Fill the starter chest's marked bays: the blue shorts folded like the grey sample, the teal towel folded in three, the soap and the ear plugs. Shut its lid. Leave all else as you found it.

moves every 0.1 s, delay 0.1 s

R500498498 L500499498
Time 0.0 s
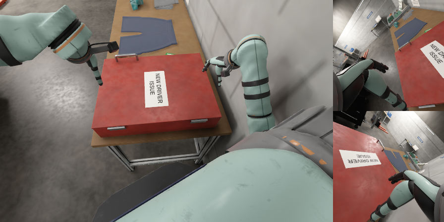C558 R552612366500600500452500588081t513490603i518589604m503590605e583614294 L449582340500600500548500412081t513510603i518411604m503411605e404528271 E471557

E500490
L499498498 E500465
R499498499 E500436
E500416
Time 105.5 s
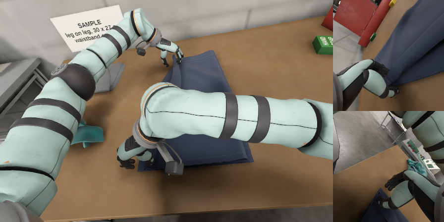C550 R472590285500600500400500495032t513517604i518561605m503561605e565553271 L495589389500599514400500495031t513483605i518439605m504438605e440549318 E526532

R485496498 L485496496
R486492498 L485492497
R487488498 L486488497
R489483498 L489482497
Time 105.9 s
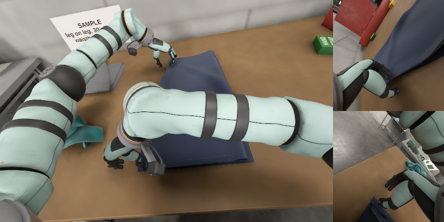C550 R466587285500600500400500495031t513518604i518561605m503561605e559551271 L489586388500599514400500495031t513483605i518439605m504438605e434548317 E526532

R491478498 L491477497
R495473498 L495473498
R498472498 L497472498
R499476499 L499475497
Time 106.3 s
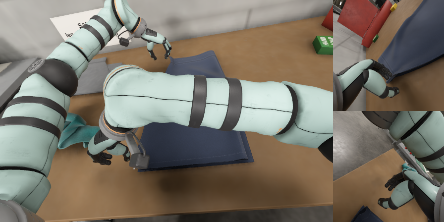C550 R463577284500600500400500495031t513518604i518561605m503561605e556544272 L486576388500599514400500495031t513483605i518439605m504438605e433542317 E526532

R500481499 L500480497
R501489499 L501489498
R501495499 L501495498
hold
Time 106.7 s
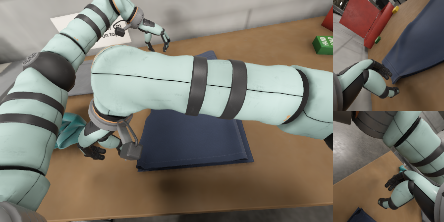C550 R463572285500600500400500495031t513518604i518561605m503561605e556541272 L486571388500599514400500495031t513483605i518439605m504438605e434540317 E526532

hold
R506497499500503500500t500497500i500503500m500503500 L501498496500499500500t500503500i500497500m500498500
R513496500500507500500t500491500i500508500m500508500 L502498494500498500500t500508500i500491500m500492500
R519495501500510500500t500488500i500511500m500511500 L503497492500497500500t500511500i500489500m500489500
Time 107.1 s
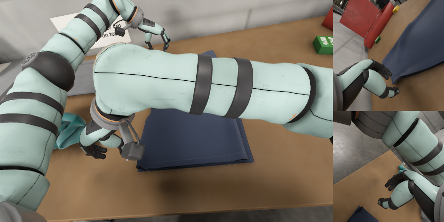C550 R466571285500600500400500500037t513515604i518564605m503564605e559540271 L486571387499599514400500493037t513485605i518436605m504436605e433540317 E526532

R525494502500512500500 L503497490499497500500
R529493502500514500500 L504496490499496499500
R530492502500516500500t500498500 L504496490499495499500i500498500
R531492502500516499500 L504497489499496500500
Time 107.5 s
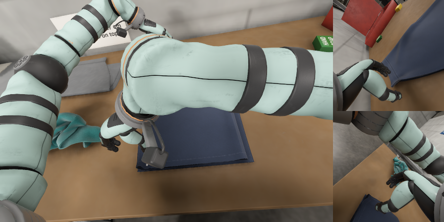C550 R478569287500600500402500522054t513506604i518572605m503573605e572535269 L487570384499599512401501487053t513494605i518428605m504428605e428540316 E526532

R531493502500516499500 L504497488499496500500
R532494502500516500500 L503496489499496499500
R533494502500516500500 L504497489498496499500
R533495501499515499500 L504497490498496500500
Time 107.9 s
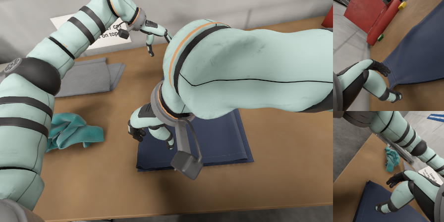C550 R492566288500600501411499545054t512506604i518572605m503573605e585530264 L489569379499599510402501481054t513494605i518427605m504427605e424540315 E526532

R533496501499515499500 L504496490499496500500
R533496501500516500500 L504496489499495499500
R533497500500516500500 L504496489499495499500
R533498500500516499500 L504497490499496500500
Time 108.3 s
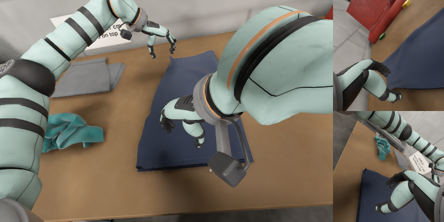C550 R506565289499600500424499565054t512506604i518572605m503573605e596526257 L491568375499600509404501474054t513494605i518427605m504427605e421540314 E526532

R534498500500516499500 L504497490499496500500
R534499500500516500500 L504497490499496499500
R535499500500516499500 L504496489498496499500
R535499499499516499500 L504496489498496500500
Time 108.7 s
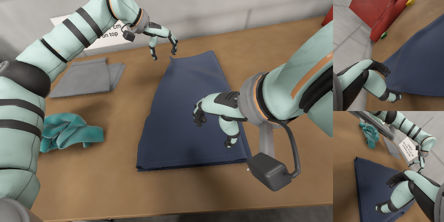C550 R520566290500600501440499580054t512506604i518572605m503573605e604524250 L492568372499600507405501468054t513494605i518427605m504427605e420540313 E526532

R535498498499516500500 L504496490499496500500
R535498498500516500500 L504497490499496500500
R535499499500516499500 L504496490499495499500
R536499499500516499500 L504496490499495499500
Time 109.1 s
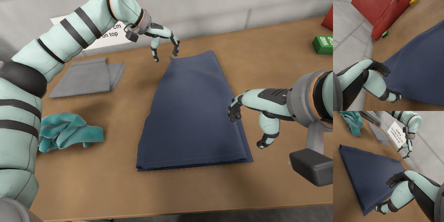C550 R537566290500600500465500594054t512506604i518572605m503573605e614521238 L494567368499600505408501461054t513494605i518427605m504427605e417539312 E526532

R536498498500515499500 L504497490499496500500
R536498498500516499500 L504497489499496500500
R536499497500516499500 L504496490499496500500
R537499497500516499500 L503496490498496499500
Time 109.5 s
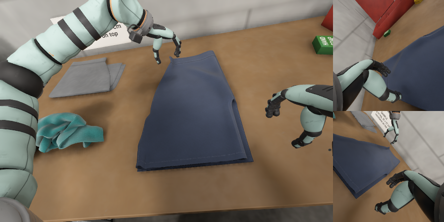C550 R553566290500600500488500599054t512506604i518572605m503573605e620520227 L496566364499600504411501455054t513494605i518427605m504427605e416538311 E526532

R537498498500516500500 L503497490498496499500
R537498497500516500500 L504497490499496500500
R537499497500516499500 L504497490499495500500
R533499497500514499500 L503497491499496500500
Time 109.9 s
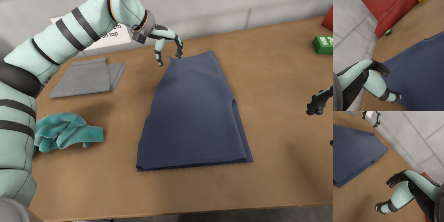C550 R570566289500600500513500599054t512506604i518572605m503573605e624520216 L497566360499600501414500449054t513494605i518427605m504427605e415538311 E526532

R527498497500511499500 L502497492499497500500
R521498497500509499500 L502497494
R515498498500507500500 L501498496500498499500
R507498499
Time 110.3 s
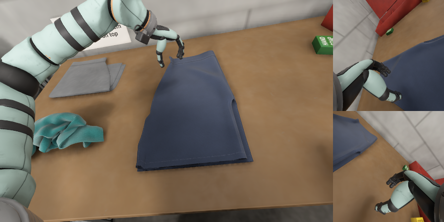C550 R580565289500600500527500596054t512506604i518572605m503573605e625521211 L498565357500600501416500445054t513494605i518427605m504427605e415537311 E526532

R501499499 L500498498500500500500
L500498499
hold
hold
hold
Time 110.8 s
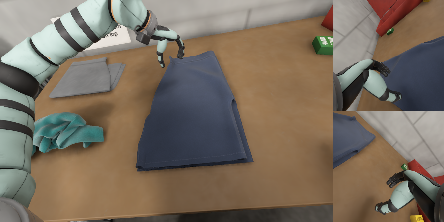C550 R580566288500600500528500596054t512506604i518572605m503573605e625521210 L498565357500600500416500445054t513494605i518427605m504427605e415537311 E526532

hold
R499498500 L499499500
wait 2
L500498499
hold
B500499504
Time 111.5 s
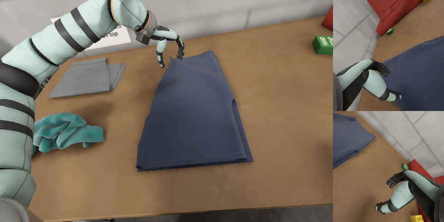C550 R580565289500600500528500596054t512506604i518572605m503573605e625521211 L498565358500600500416500445054t513494605i518427605m504427605e415537311 E526532

B501494514
B502487528
B504481543
B505477555
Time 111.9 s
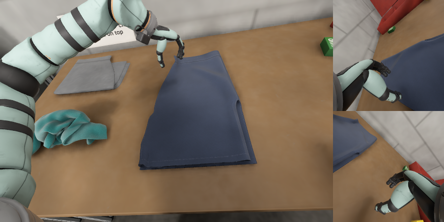C550 R580565289500600500528500596054t512506604i518572605m503573605e627521213 L498565358500600500416500445054t513494605i518427605m504427605e415538309 E526532

B506473563
B506470568
B506470570
B506471568
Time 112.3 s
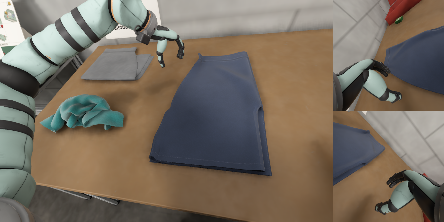C550 R580565289500600500528500596054t512506604i518572605m503573605e625521211 L498565358500600500416500445054t513494605i518427605m504427605e415537311 E526532

B506473562
B505477553
B504482542
B502488528
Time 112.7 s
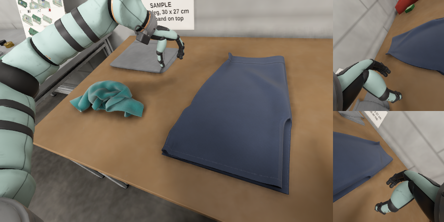C550 R580566289500600500528500596054t512506604i518572605m503573605e625521213 L498565358500600500416500445054t513494605i518427605m504427605e414538310 E526532

B501494513
hold
R499498499
hold
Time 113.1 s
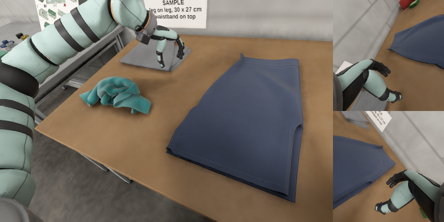C550 R580565289500600500528500596054t512506604i518572605m503573605e625521211 L498565358500600501416500445054t513494605i518427605m504427605e415538311 E526532

hold
hold
R500496498 L500495498
R499491498e499496501 L499490498e503497500
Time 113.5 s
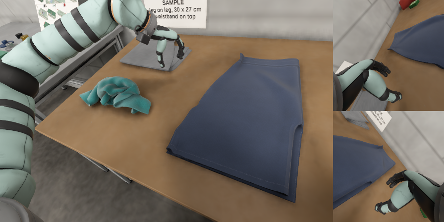C550 R580565289500600500528500596054t512506604i518572605m503573605e625521210 L498565358500600500416500445054t513494605i518427605m504427605e415537311 E526532

R499485498501500500500e498491500 L499485498501500500500e503492498
R499481498e497485499 L499480497e504486496
R499478497e496481499 L499477498e505482495
R499475498e495478498 L499475498e506479495
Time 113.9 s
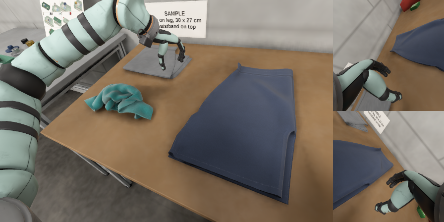C547 R583567293500600501528499596054t512506604i518572605m503573605e626524213 L501566362500600501416501446054t513494605i518427605m504427605e419541315 E526532

R500473499e495478499 L500473499e506478496
R500477499e496482499 L500478500e506482496
R500479500e496482499 L500479500e505482495
R500478500501500499500e495479498 L500478499e504480494
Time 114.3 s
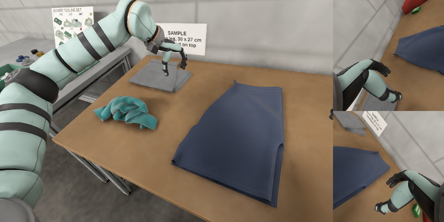C545 R586569299500600500529500596054t512506604i518572605m503573605e627526217 L505568369500600501415501447054t513494605i518427605m504427605e424543319 E526532

R499479498e496481498 L500480498501500499500e505481495
R499478498e496481499 L499478498e505480495
R500477499e495479498 L500476499e506478495
R500479499e496480499 L500479499e507479496
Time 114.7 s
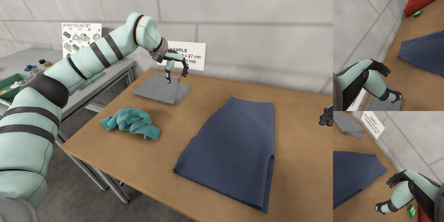C542 R589571305501600501529499596054t512506604i518572605m503573605e628529222 L508571375501600502415502447054t513494605i518427605m504427605e429546324 E526532

R500479500e496481499 L500480499e507480496
R500478500e496480499 L500478500e507478495
R500478499e496480499 L500478499500500500500e507478496
R500479498e496482499 L499480499e506480496
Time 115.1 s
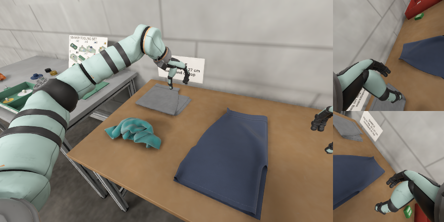C539 R592574310501600501530499596054t512506604i518572605m503573605e629531226 L512573381501600501415501447054t513494605i518427605m504427605e433547327 E526532

R500481499500500500500e496483500 L499482499e506482496
R500479500e496481500 L500479499e507479496
R500477499e496480500 L500476499e507477496
R499478499e496481500 L500478499e507478496
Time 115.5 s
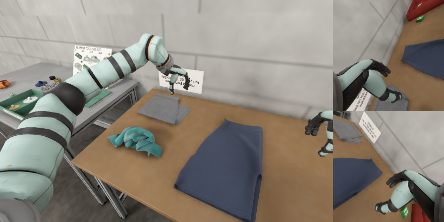C538 R594576315501600501530499595054t512506604i518572605m503573605e629534229 L514575385501600501415501448054t513494605i518427605m504427605e437550330 E526532

R499478499e496481500 L500479499500500501500e507478496
R500480499e497482500 L499480499e507480497
R500481499e497483500 L499480499e506481497
R500480500500500501500e497483501 L500480499e506480497
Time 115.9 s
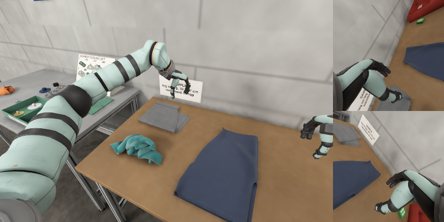C536 R597578319501600501530499595054t512506604i518572605m503573605e630535233 L516577390500600501415500448054t513494605i518427605m504427605e441550333 E526532

R500480500e497483501 L500481499e506480497
R500483499500500500500e497484501 L500483499e506481497
R500487499e498488502 L500487499500500500500e505485498
R500492499e499494502 L500492499e504492499
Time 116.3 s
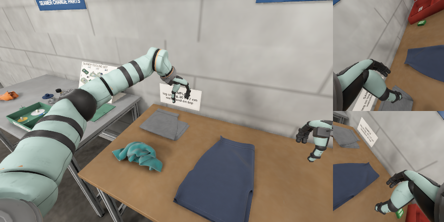C534 R598580323500600500530500595054t512506604i518572605m503573605e630538236 L518580394500600501415500448054t513494605i518427605m504427605e444551334 E526532

R499497499499500500500e499500502 L500497500e504498500
hold
R500498499
L499497498
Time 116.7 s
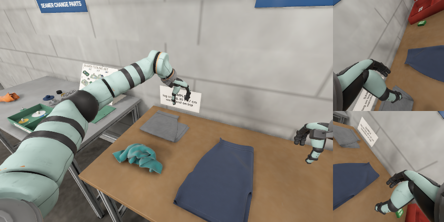C534 R598581323500600499530501595054t512506604i518572605m503573605e630538236 L518581394500600501415500448054t513494605i518427605m504427605e445552334 E526532

hold
E498501
E481512
E452531
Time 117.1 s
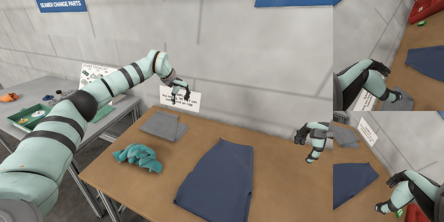C535 R597581325500600500528500596054t512506604i518572605m503573605e630538239 L515581394500600501416500446054t513494605i518427605m504427605e442551333 E525532

E424550
E411559
E420554
E448535
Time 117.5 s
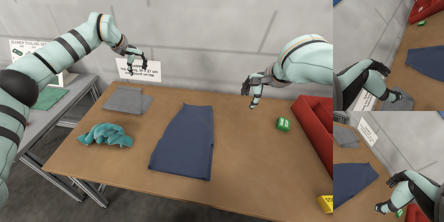C548 R559576352500600499494501600054t512506604i518572605m503573605e620533282 L459576390500600501439500421054t513494605i518427605m504427605e411547309 E505545

hold
hold
hold
hold
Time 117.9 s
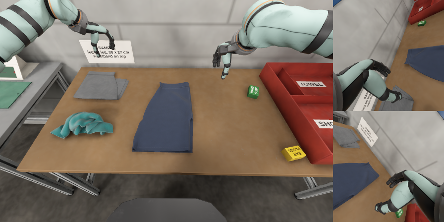C551 R548575357500600500486501599054t512506604i518572605m503573605e614532293 L445575386499600501446500416054t513494605i518427605m504427605e404545301 E500549

R500498499
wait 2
L503498498500501499500
L509497499502504497500
L516496500505507495500e502503501
L524495500507510492500e502503501
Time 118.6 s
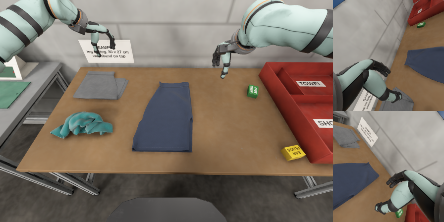C551 R548575357500600500486501599054t512506604i518572605m503573605e614532293 L448574387503600503443504418054t513494605i518427605m504427605e405546301 E500549

L532493499510513489500e502506501
L539490499513514485500e502508501
L543485498515514482500e502509501
L544480498517512479500e503511502
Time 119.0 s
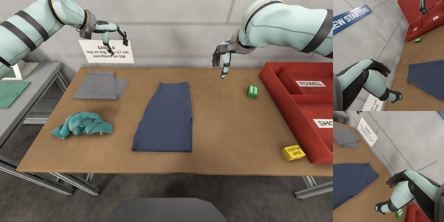C551 R548575357500600500486500599054t512506604i518572605m503573605e614532293 L463571388523596517431528433054t513494605i518427605m504427605e405549301 E500549

L542475498518508476500e502512501
L537471499518504473500e502513500
L530471501517498472500e502515500
L520473505514491473500e503517500
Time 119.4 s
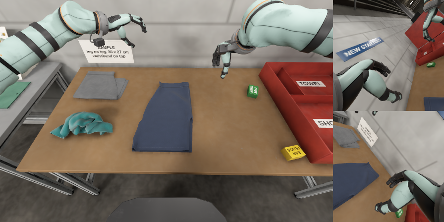C551 R548575357500600500486500599054t512506604i518572605m503573605e614532293 L482559389556574537443567453054t513494605i518427605m504427605e405553301 E500549

L509480509509484475500e503518500
L499490512503478478500e503517500
L490506513497475483500e503519499
L485522511490474490500e504519499
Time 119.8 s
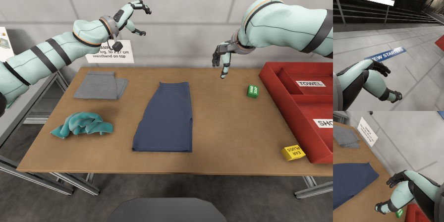C551 R548575357500600499486501599054t512506604i518572605m503573605e614532293 L485553394564549560482585450054t513494605i518427605m504427605e406559301 E500549

L483537506483474497500e504518499
L484551498477476503500e504516499
L486560488474481508500e503513499
L489563478471486513500e502511498
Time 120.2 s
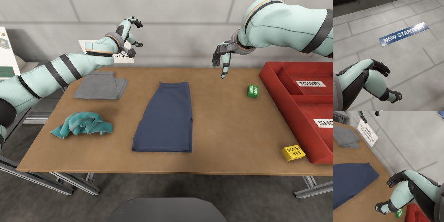C551 R548575357500600500486501599054t512506604i518572605m503573605e614532293 L477572396542565564506568427054t513494605i518427605m504427605e406566300 E500549

L492561469470491515500e503510499
L494555462471496516500e503509499
L496547460473501517500e503508499
L497539460475504516500e503506500
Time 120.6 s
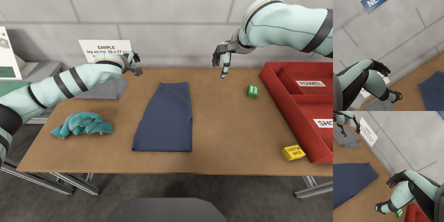C551 R548575357500600500486500599054t512506604i518572605m503573605e614532293 L473599382519593533504533406054t513494605i518427605m504427605e407571298 E500549

L497530464479505513500e503505500
L497521470483505510500e502504500
L498513477488504507500e502503500
L499507485493503505500
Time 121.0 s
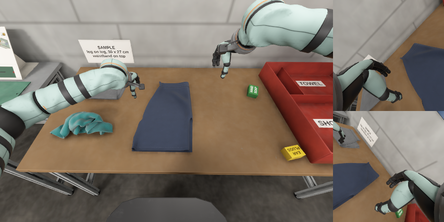C551 R548575357500600500486500599054t512506604i518572605m503573605e614532293 L471611368504600507494507400054t513494605i518427605m504427605e407572298 E500549

L499502493
hold
L500499499499500500500
hold
